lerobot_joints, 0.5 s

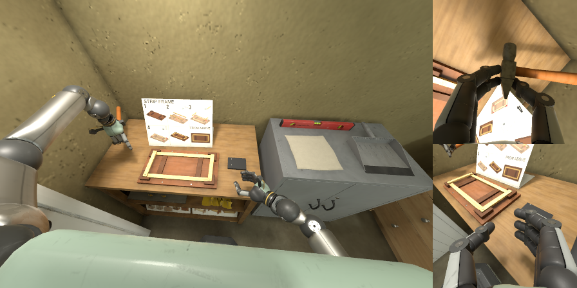R joints -25 29 -12 121 -29 -15 109, 427 -85 118, 63 65 -43, 72 -69 0, 34, tips 0 -27 145, 23 25 146, 0 24 146, -23 25 147. L joints 61 56 -55 58 -78 -26 -67, 608 565 161, 18 15 -97, 84 49 23, 14, tips 0 18 144, 23 -14 147, 0 -14 146, -23 -78 145. Torso joints 866. Base. Head 5 52. Camera 129 8 766, 62 5 -79, 8 -100 0
{"right_j1.pos": -24.9, "right_j2.pos": 29.0, "right_j3.pos": -11.6, "right_j4.pos": 120.6, "right_j5.pos": -28.8, "right_j6.pos": -15.1, "right_j7.pos": 108.5, "right_grip.pos": 27, "right_thumb_x.pos": 0.0, "right_thumb_y.pos": -27.3, "right_thumb_z.pos": 144.6, "right_index_x.pos": 23.0, "right_index_y.pos": 24.8, "right_index_z.pos": 146.3, "right_middle_x.pos": 0.0, "right_middle_y.pos": 24.4, "right_middle_z.pos": 146.2, "right_ring_x.pos": -23.0, "right_ring_y.pos": 24.8, "right_ring_z.pos": 146.5, "left_j1.pos": 61.1, "left_j2.pos": 56.1, "left_j3.pos": -55.4, "left_j4.pos": 58.2, "left_j5.pos": -77.8, "left_j6.pos": -26.3, "left_j7.pos": -66.6, "left_grip.pos": 11, "left_thumb_x.pos": 0.0, "left_thumb_y.pos": 17.7, "left_thumb_z.pos": 144.3, "left_index_x.pos": 23.0, "left_index_y.pos": -14.0, "left_index_z.pos": 146.7, "left_middle_x.pos": 0.0, "left_middle_y.pos": -13.6, "left_middle_z.pos": 145.7, "left_ring_x.pos": -23.0, "left_ring_y.pos": -78.1, "left_ring_z.pos": 145.0, "t1.pos": 866.5, "forward.pos": 0.0, "left.pos": 0.0, "turn_left.pos": 0.0, "pan.pos": 4.7, "tilt.pos": 51.6}

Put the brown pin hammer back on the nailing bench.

{"right_j1.pos": -24.9, "right_j2.pos": 29.0, "right_j3.pos": -11.6, "right_j4.pos": 120.6, "right_j5.pos": -28.7, "right_j6.pos": -15.0, "right_j7.pos": 108.5, "right_grip.pos": 27, "right_thumb_x.pos": 0.0, "right_thumb_y.pos": -27.0, "right_thumb_z.pos": 144.6, "right_index_x.pos": 23.0, "right_index_y.pos": 24.2, "right_index_z.pos": 146.3, "right_middle_x.pos": 0.0, "right_middle_y.pos": 23.7, "right_middle_z.pos": 146.1, "right_ring_x.pos": -23.0, "right_ring_y.pos": 24.7, "right_ring_z.pos": 146.6, "left_j1.pos": 63.8, "left_j2.pos": 51.4, "left_j3.pos": -65.1, "left_j4.pos": 49.7, "left_j5.pos": -75.8, "left_j6.pos": -34.5, "left_j7.pos": -82.8, "left_grip.pos": 0, "left_thumb_x.pos": 0.0, "left_thumb_y.pos": -4.2, "left_thumb_z.pos": 134.3, "left_index_x.pos": 23.0, "left_index_y.pos": 2.7, "left_index_z.pos": 139.7, "left_middle_x.pos": 0.0, "left_middle_y.pos": 3.5, "left_middle_z.pos": 138.8, "left_ring_x.pos": -23.0, "left_ring_y.pos": -78.7, "left_ring_z.pos": 144.8, "t1.pos": 866.5, "forward.pos": 0.1, "left.pos": 0.0, "turn_left.pos": 0.0, "pan.pos": 4.7, "tilt.pos": 51.6}
